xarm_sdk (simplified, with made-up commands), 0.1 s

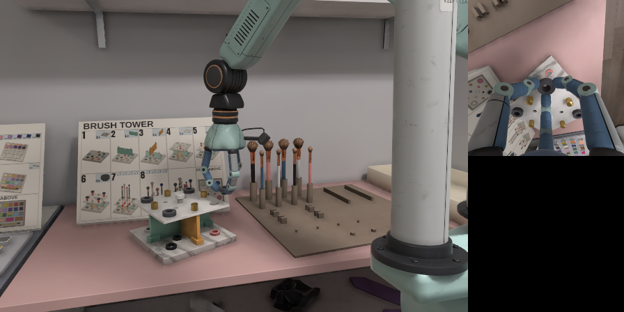R 426 321 132, 0 3 -100, -69 72 2, 23, tips 0 -20 146, 18 10 146, -16 9 146. Base. Camera -365 461 369, 96 -20 -20, -21 -98 -2
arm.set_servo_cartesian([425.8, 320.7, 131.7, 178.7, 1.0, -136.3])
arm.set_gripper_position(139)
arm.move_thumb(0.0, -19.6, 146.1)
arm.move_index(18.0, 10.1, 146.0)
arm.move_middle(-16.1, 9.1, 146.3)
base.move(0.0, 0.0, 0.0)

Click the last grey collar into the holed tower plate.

arm.set_servo_cartesian([423.3, 343.3, 130.7, 178.0, 1.1, -134.8])
arm.set_gripper_position(49)
arm.move_thumb(0.0, -9.3, 141.8)
arm.move_index(5.3, 2.8, 139.8)
arm.move_middle(-3.1, 2.2, 139.3)
base.move(0.0, -0.1, 0.0)
